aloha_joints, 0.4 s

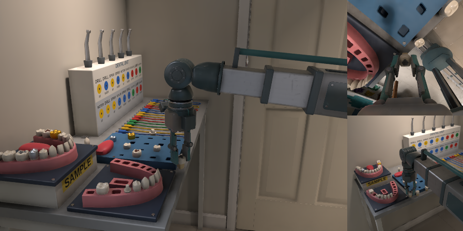R joints 3 95 77 79 0 -95 44, 663 -28 903, 0 0 -100, -72 -69 0, 25. Torso joints 584. Base. Camera 538 674 1241, 19 -94 -30, -98 -20 -1
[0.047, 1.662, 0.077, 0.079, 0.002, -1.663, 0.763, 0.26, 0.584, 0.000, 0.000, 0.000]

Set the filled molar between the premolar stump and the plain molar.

[-0.076, 1.740, 0.107, 0.108, 0.001, -1.740, 0.348, 0.25, 0.584, 0.000, 0.000, 0.000]
